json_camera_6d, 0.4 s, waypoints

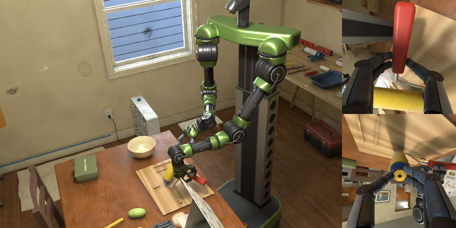R 67 212 2070, -47 87 -16, 81 35 -46, 17, tips 0 -18 144, 12 16 146, -12 17 146. L 116 352 1954, 54 36 76, -43 89 -11, 24, tips 0 20 144, 12 -20 146, -12 -20 146. Base. Camera 2166, -8 -86 -51
{"right": {"position": [0.067, 0.212, 2.070], "rotation": [0.344, 0.344, 0.874, 0.814, 0.354, -0.460], "gripper": 0.017, "thumb": [0.000, -0.018, 0.144], "index": [0.012, 0.016, 0.146], "middle": [-0.012, 0.017, 0.146]}, "left": {"position": [0.116, 0.352, 1.954], "rotation": [0.724, 0.269, -0.635, -0.432, 0.895, -0.113], "gripper": 0.024, "thumb": [0.000, 0.020, 0.144], "index": [0.012, -0.020, 0.146], "middle": [-0.012, -0.020, 0.146]}, "base": [0.000, 0.000, 0.000]}

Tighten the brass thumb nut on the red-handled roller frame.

{"right": {"position": [0.068, 0.213, 2.071], "rotation": [0.873, 0.480, 0.083, 0.141, -0.087, -0.986], "gripper": 0.003, "thumb": [0.000, 0.003, 0.135], "index": [0.012, -0.004, 0.138], "middle": [-0.012, 0.000, 0.139]}, "left": {"position": [0.116, 0.351, 1.953], "rotation": [0.724, 0.267, -0.635, -0.427, 0.897, -0.110], "gripper": 0.009, "thumb": [0.000, -0.005, 0.134], "index": [0.012, 0.006, 0.134], "middle": [-0.012, 0.007, 0.133]}, "base": [0.000, 0.000, 0.000]}
